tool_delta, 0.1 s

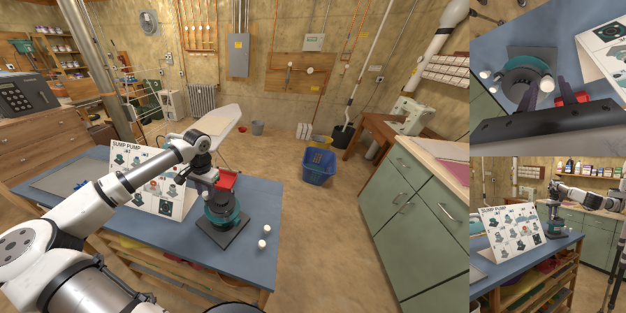R -111 455 404, 0 100 0, -90 1 43, 40. Base. Camera 627, 0 57 82, 100 0 0

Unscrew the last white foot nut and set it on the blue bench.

R500500501500500501478 B500500500
